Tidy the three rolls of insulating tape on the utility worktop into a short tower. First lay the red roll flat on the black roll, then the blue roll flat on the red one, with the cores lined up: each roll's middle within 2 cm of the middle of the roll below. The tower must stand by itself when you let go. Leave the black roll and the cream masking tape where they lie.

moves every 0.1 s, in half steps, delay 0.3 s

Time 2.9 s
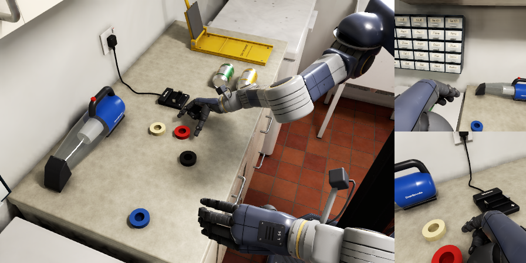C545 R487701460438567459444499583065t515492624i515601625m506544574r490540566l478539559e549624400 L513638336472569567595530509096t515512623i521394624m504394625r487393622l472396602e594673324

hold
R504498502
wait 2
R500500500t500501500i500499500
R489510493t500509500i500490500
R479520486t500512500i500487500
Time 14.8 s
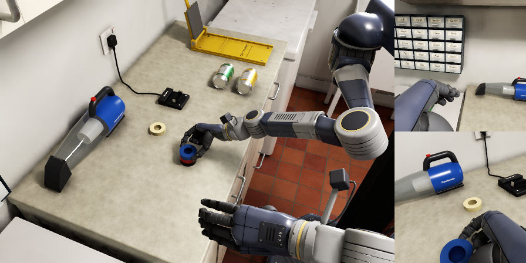C545 R488699426437567460445498583032t515515624i515580625m506545562r490542556l478542551e586632379 L513638336472569567595530509096t515512623i521394624m504394625r487393622l472396602e594673324

R502488502t500497500i500503500
R506472505t500495500i500504500m500500501
R511454509t500487500i500512500m500499505r500498503l500500503
R527438517498500502500t500481500i500518500m500498507r500499506l501498505
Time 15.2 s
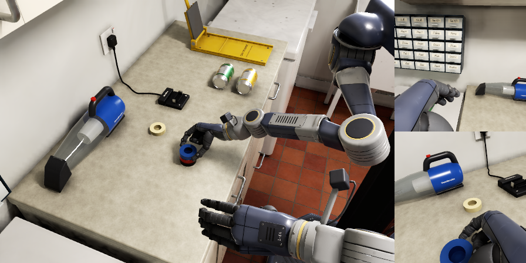C545 R489698426437567460445498583035t515513625i515582625m506545562r490542556l478542551e589635379 L513638336472569567595530509096t515512623i521394624m504394625r487393622l472396602e594673324

R544428528i500514500m500498508l501496504
R559428538498500502500m500500506r500500503l501498504
R566434542498500504500m500501504r500500502l501499503
R562448540r500500502l500500503
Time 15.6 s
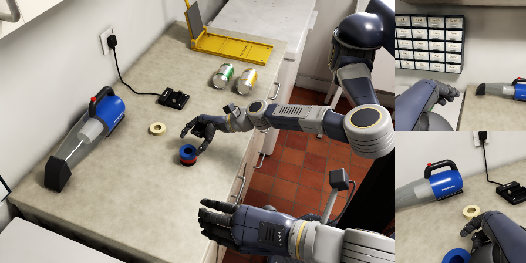C545 R491689428437566460445499584055t515500625i515595626m506544567r490540559l478541554e590626378 L513638336472569567595530509096t515512623i521394624m504394625r487393622l472396602e594673324

R549464531m500500501r500500502
R526482519m500500501r500500502
Rr500500502
hold
